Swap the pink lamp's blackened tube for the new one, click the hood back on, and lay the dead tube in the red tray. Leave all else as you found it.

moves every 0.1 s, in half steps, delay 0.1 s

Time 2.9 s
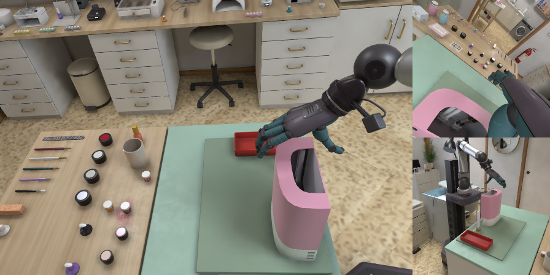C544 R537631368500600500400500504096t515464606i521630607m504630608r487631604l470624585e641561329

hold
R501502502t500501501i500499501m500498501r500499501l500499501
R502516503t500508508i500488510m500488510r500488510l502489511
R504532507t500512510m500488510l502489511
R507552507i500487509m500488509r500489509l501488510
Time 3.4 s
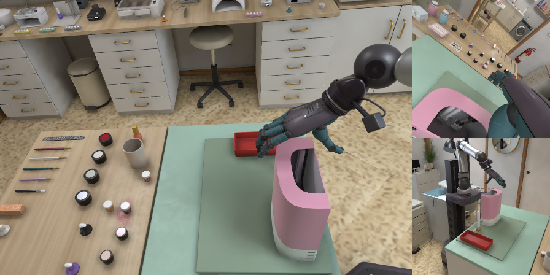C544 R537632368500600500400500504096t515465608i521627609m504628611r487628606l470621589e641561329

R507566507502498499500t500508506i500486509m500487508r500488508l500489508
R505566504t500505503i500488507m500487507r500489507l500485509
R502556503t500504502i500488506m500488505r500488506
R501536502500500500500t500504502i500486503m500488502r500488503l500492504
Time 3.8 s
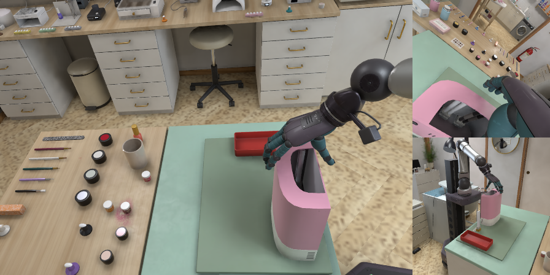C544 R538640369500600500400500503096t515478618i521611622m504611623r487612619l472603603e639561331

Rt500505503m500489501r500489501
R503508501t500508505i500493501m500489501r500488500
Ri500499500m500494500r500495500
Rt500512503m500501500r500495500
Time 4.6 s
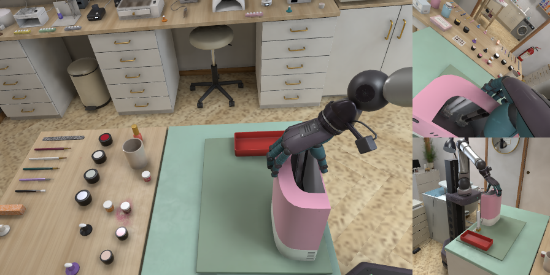C544 R538645369500600500400500503095t515488623i521598625m504598625r487597621l472593608e638561332

hold
Rt503561497i499464497m501478498l501497501
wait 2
R503454501
R503416501
R501408502
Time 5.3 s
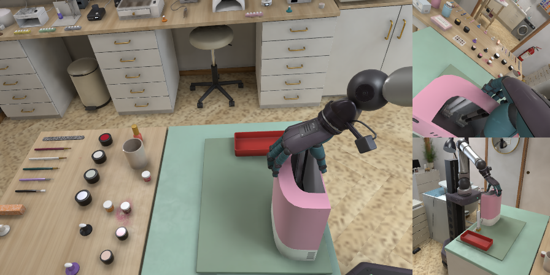C544 R538645369501600500400501503091t515490623i521596625m504596625r488596622l473590609e638561332

Rt502563497i499465498m500480499r500493500
R503472501
hold
hold
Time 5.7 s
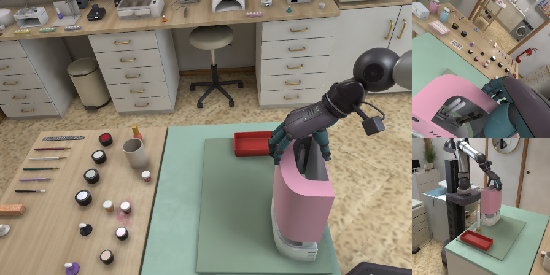C544 R538634369500600500400500503092t516489623i520596625m503596625r487595621l473590609e641561330

Rt501563496m501480498r501492501
R501494502
R501476502
R501452502
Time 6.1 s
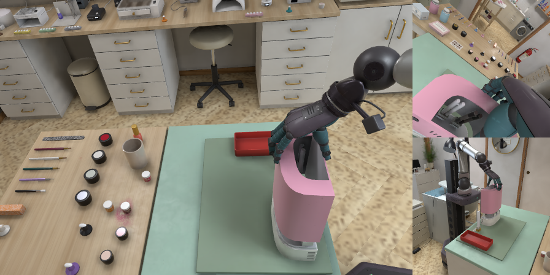C544 R538633369500600500400500503092t516489624i520596625m503596625r487596622l473590609e641561330

R501414502
R501384502500498500500t500563496r501493500
R501360502501498497500
R498352501501498497500
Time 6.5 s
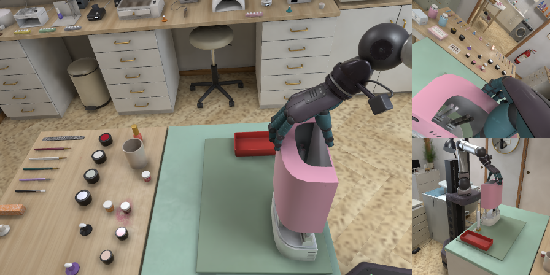C544 R538620369500600500400500503092t516489624i520596625m503596625r487596622l473590609e642562329

R488354503
R471366507
R450398511500498500500
R433434514
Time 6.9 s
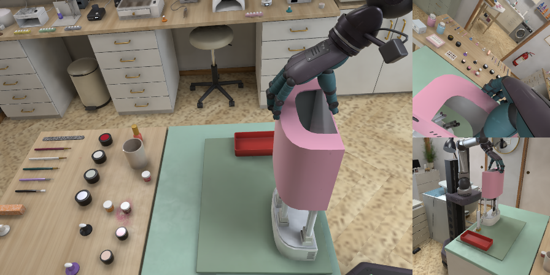C544 R535598369501600501400501502092t516489624i520596625m503596625r487596621l473590609e640561330

R426468514t499563496r501492501
R423490514
R410510515
R395528518
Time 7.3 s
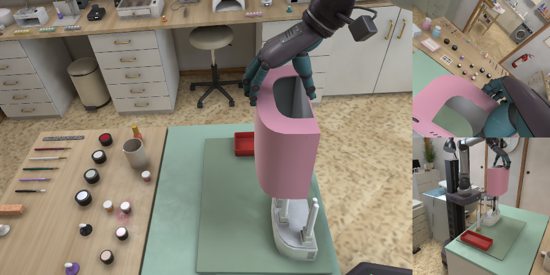C544 R524593372501600501400501501092t515489623i521596625m503596625r487596622l473590609e631560339

R389558519
R397588517e424516559
R423616514
R450634508
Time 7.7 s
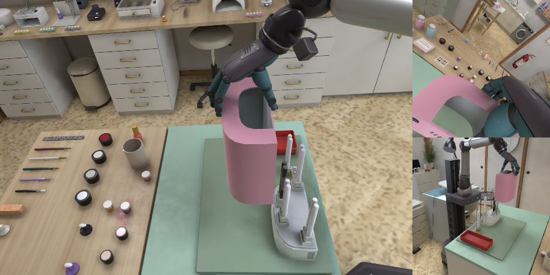C544 R507602374502600501400502501092t515489623i521596625m503596625r487596622l473590609e618562348

R477646505
R492652503
R500654500
R503652501
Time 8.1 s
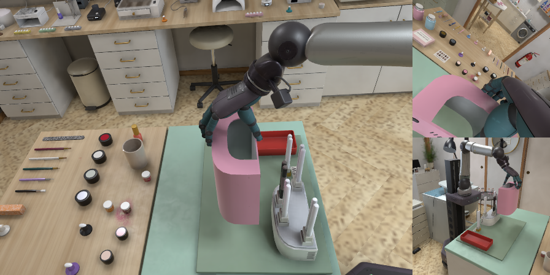C544 R502625375501600501400501501092t515489623i521596625m503596625r487596622l473590609e613563352

R504648500
R504638500
R504614500
R503586501
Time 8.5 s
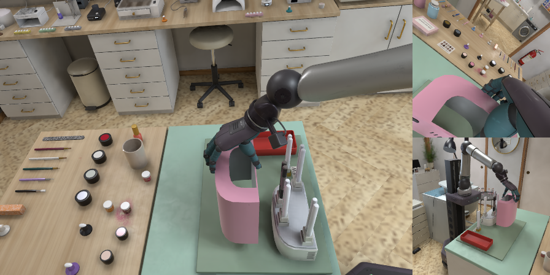C544 R502649375501600501400501501092t515489623i521596625m503596625r487596622l473590609e609565355

R502560499
R502542499
R503526498
R503512501
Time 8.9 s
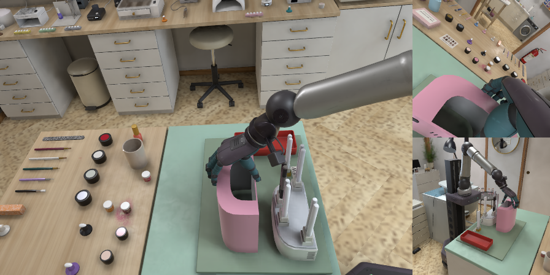C544 R502659375501600501400501501092t515489623i521596625m503596625r487596622l473590609e605567358

hold
hold
R503498501
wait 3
R503496501t501554500i500470499m501483499r501494500
Rt500522504i500487501m500493500r500497500
Rt500499500i500501500m500501500r500501500l500501500
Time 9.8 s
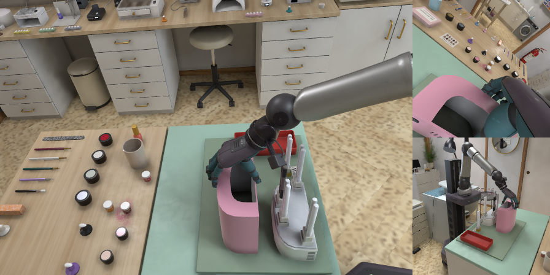C544 R502660375501600501400501501092t515489623i521596625m504596625r487596622l473590609e605567359

R503492501t500497498i499503500m500503500r500503500l500503499
R502480499t500496497i500505500m500505500r500505500l500504498
R503464501t499490494i500516495m500516496r500516497l499515493
R503444501t500493496i500513495m500514497r500514497l499517491
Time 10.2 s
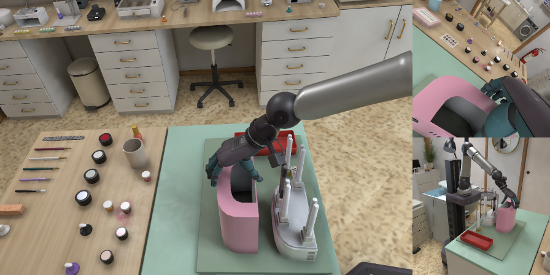C544 R502659375501600501400501501096t515484621i521601625m504600625r487600622l473592608e605567358

R503428501t500499499i500509496m500509497
R501428502t500502502i500502499
R502440499t500502502l500503498
R502462499i500499500
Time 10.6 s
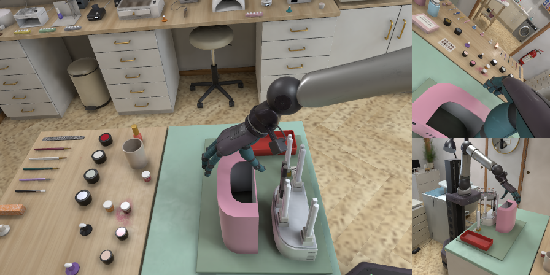C544 R502649375501600501400501501096t515481620i521612621m504612622r487613619l472608600e608565356

Rt500500499
R503492501
hold
hold
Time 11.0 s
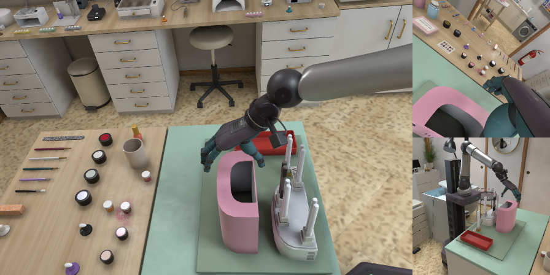C544 R502645375501600501400501501096t515482620i521611621m504612622r487613619l472609599e609565355

Rl500501499
Rt500501501i499500501m500493501r500498500
Rt500502502i497498502m500472498r500479502l500492504
Rt500504503i495495503m501441477r501442488l502465507
Rt500505502m502443460r502433463l506436487
Ri497496502m503462457r503452448l506441461
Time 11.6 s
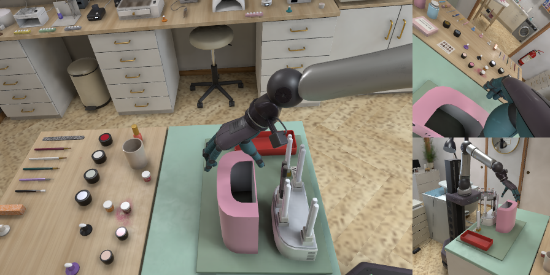C544 R502645375501600501400501501096t515483621i518610622m503582619r487588620l473598606e610565355

Rt500502501m502487473r501482459l503468455
Rr501497481l502492472
Rm500499496r500500495l500500489
Rr501500498l501500496
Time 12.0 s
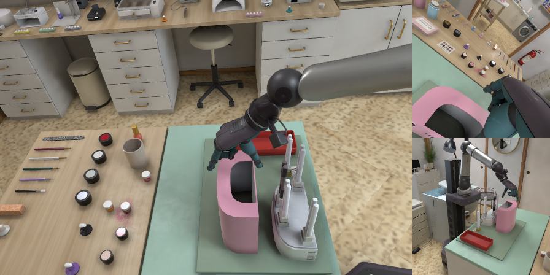C544 R502645375501600501400501501072t515487623i515605624m506544576r490540568l478539564e610565355

R504496500502500499500t500508501i500492501m500500499l500501497
R510492501507500500500t500512501i500488501r500500499
R518486498516500499500t500513501i500488501
R531480497526500500500t500513500
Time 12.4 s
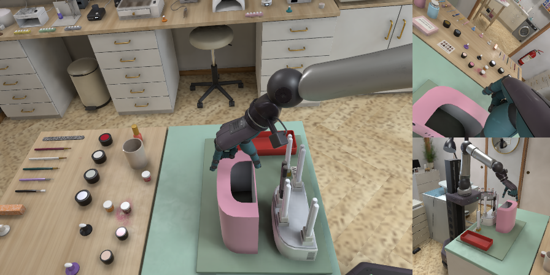C544 R502645375501600502400501501061t515494624i515597626m506544575r490540566l478539560e610565355

R542476495535502499500t500513500i500492499
R551472494542502499500t500513500i500490499
R556472495546502501500t500512500i500490499
R561474494548500500500t500511500i500488500
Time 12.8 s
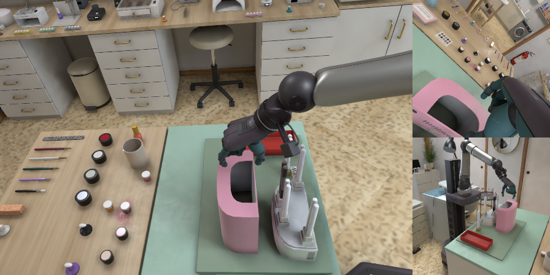C544 R508642375502598518400502502039t515510624i515585625m506544575r490540566l478540560e616562348

R562478496548500500500t500501500i500497500
R564484497549500499500t501515498i501483498m500500498r500500498l501500498
R564490497549500499500t500502500i500496500m500500499r500500499l501500500
R566496495549500499500t500502500m501500500r500500501
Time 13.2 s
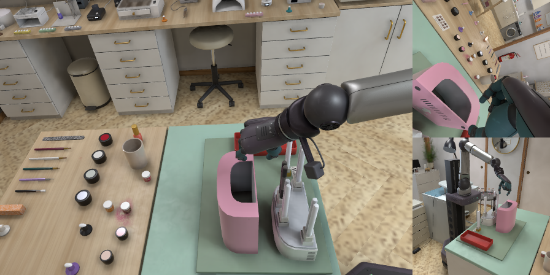C544 R517638375502590543400501503025t515519624i515575625m506544574r490540566l478540559e626561341

R564500497548500500500t501511498i501489498m501500500r500501500l500499500
R560506497546502501500t500499500i500501500m500500501r500500501l500499500
R555508500543502501500
R544508498536500501500
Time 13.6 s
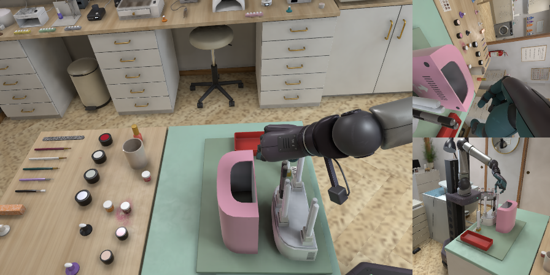C544 R527638376503577564400501504010t516529623i516564624m507543574r490540566l479539559e634560337

R533506500526500500500
R519504500
hold
hold
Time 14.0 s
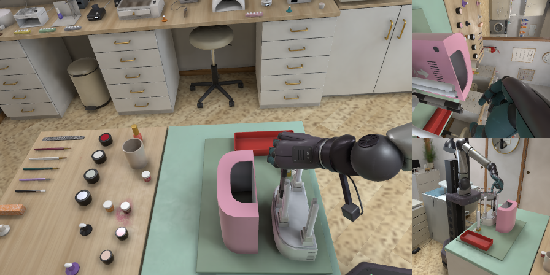C544 R533638376503565576400500504020t515522624i516571625m506543574r490540566l479539559e637561337

hold
hold
R501516502t500504500i499497500
R501534502
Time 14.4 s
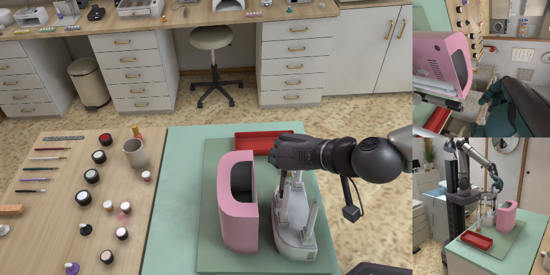C544 R533639376503564577400500504020t515522624i516571625m506543574r490540566l479539559e637561337

R501556502i500497500
R500568500t500503500i500496500
R500566500500502500500t500503500
R502556499i500496500
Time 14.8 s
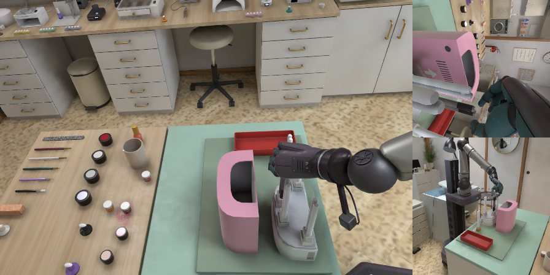C544 R533647376503564577400500504014t515526624i515568625m506543574r490540566l479539559e632560338

R503536501t500503500i500496500
R503520501500500500500i500496500
Rt500503500i500496500
Rt500498500i500496500
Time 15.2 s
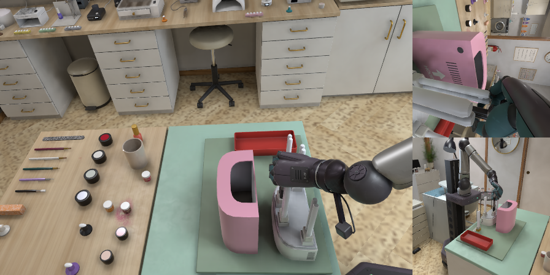C544 R533653376504564577400500505009t515529624i515563625m506543574r490540566l479539559e627561340

Ri501496500
Ri501496500
Ri501496500
Ri500496500
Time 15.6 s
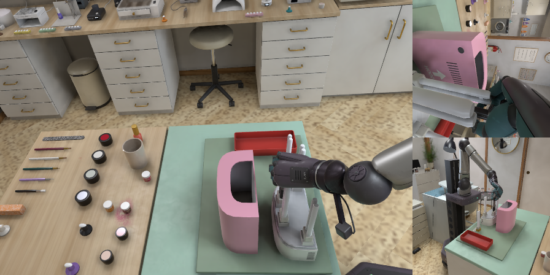C544 R533653376503564577400500505008t515527624i516559625m506543574r490540566l479539559e626561340

Ri500496500
Rt500504500i500496499r500500499
Rt501514496i502487494m500500498r500500498l500501498
Rt502525491i504477488m500500497r500500497l501500497
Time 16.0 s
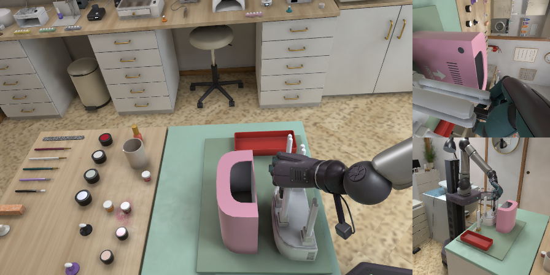C544 R532653375503564577400500504006t515529624i516556626m506543574r490540566l479539559e626561340

Rt503529488i506472484m500500497r500500497l501500497
Rt503524490m500500497r500500497l501501497
Rt503524490i505473485m500500497r500500497l501500497
Rm500500497r500500497l500500498
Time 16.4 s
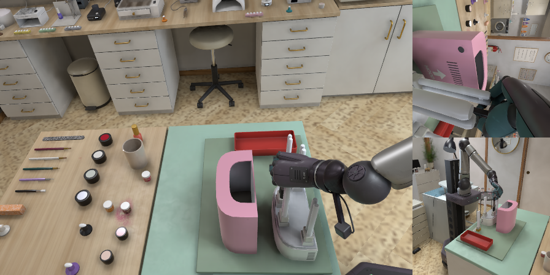C544 R532653376503564577400500505000t516537622i517553624m506544571r490540562l479539556e626561340

Rm500500497r500500497l500500498
Rm500500497r500501497l500501498
hold
Rm500500497r500501498l500501498
R503494501
R503472501
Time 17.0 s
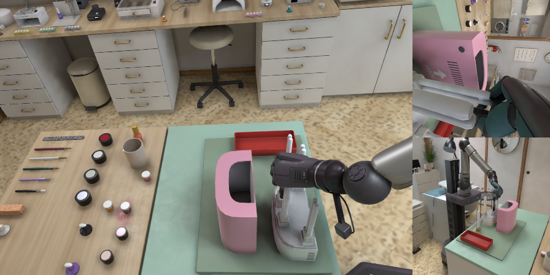C544 R532653376503564577400500504000t515537622i517552624m506544566r490541558l479540552e626561340

R503448501m500501498r499501499l500501499
R503446501
R504464500
Rt503524489r500502499
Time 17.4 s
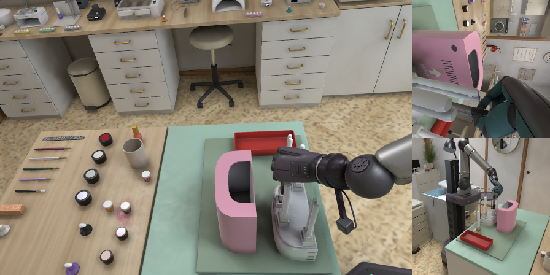C544 R533648376503564577400500505000t516537622i517552624m506545564r490541557l478541551e630560339

hold
hold
hold
R503480501
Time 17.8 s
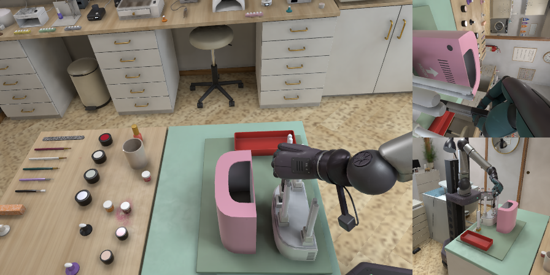C544 R533646376504564577400500505000t516537622i517552624m506545563r490543556l478542551e632560338

R503460505
R505442518497504502500
R507438533494508506500
R509452554489516512500
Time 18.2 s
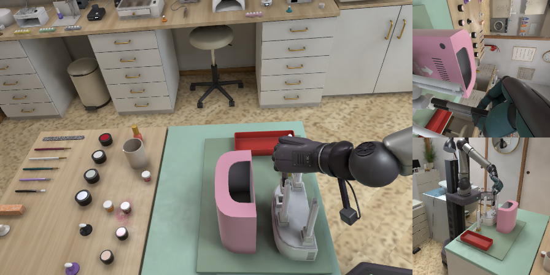C544 R533640377504565576400500505000t516537622i517552624m506545563r490543556l478542551e635560337

R511474569483524518500
R512494578477532524500
R513506582477536527500
R514512584475536528500
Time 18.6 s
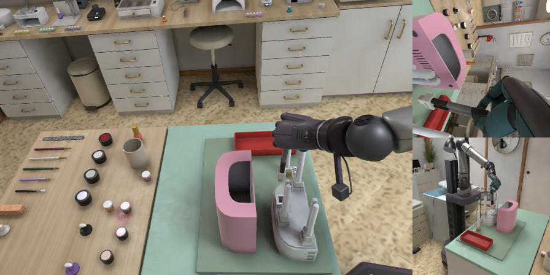C544 R534636387507572569402491519000t516537622i517552624m506545563r490543556l478542551e638561336

R514514584475536528500
R515514583475536528500
R515516583475536528500
R515516583477536527500
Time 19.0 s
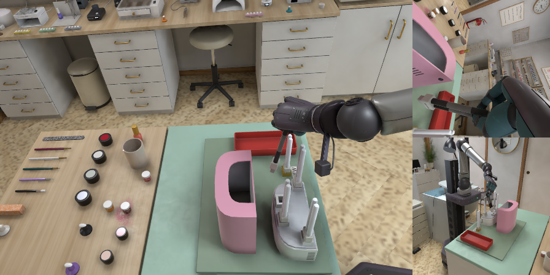C544 R536639399508582557410481539000t516537622i517552624m506545563r490543556l478542551e634560337

R516516585477536527500
R515516583475536528500
R516516585475538528500
R515518583475538528500
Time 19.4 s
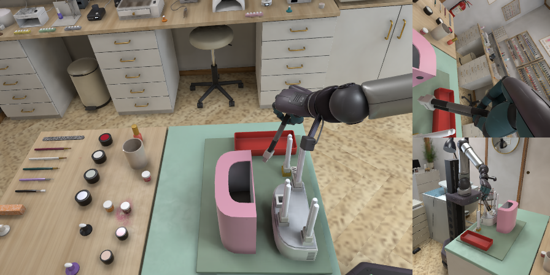C544 R538642412505589544423475559000t516537622i517552624m506545563r490543556l478542551e630560339

R515520583475536528500
R517524582475536528500
R516526580477536527500
R517532577477536527500
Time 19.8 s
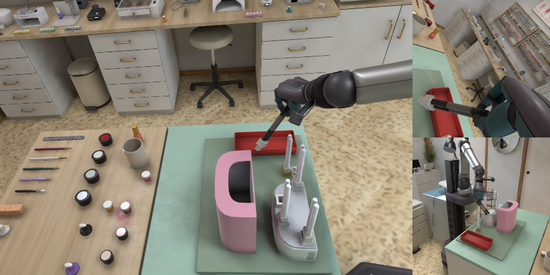C544 R540646424499595531440474576000t516537622i517552624m506545563r490543556l478542551e624561343

R517536575477536527500
R517544570475536528500
R516550566475536528500
R515556560475536528500
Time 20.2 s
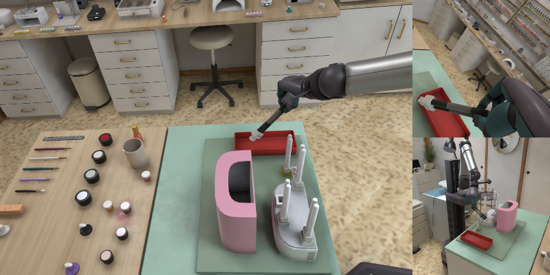C544 R542652435490598519460478589000t516537622i517552624m506545563r490543556l478542551e618562349

R513562553475536528500
R512568545475538528500
R511572536477538527500
R510574527476536525500
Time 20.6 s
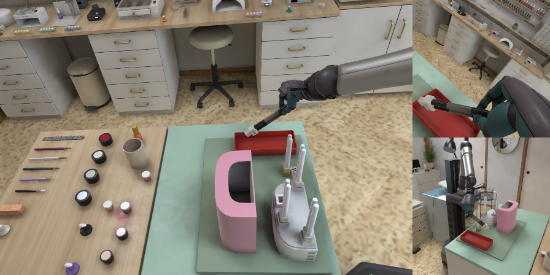C544 R544662443478597509482487597000t516537622i517552624m506545563r490543556l478542551e611565356

R509570518477532524500
R508560512482528521500
R506544506486520516500
R503526501492512510500
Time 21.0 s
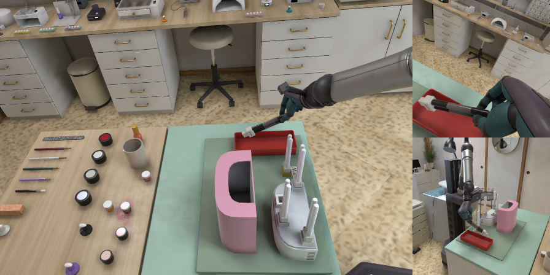C544 R544673446467594503500497600000t516537622i517552624m506545563r490543556l478542551e604568362

hold
hold
hold
hold
hold
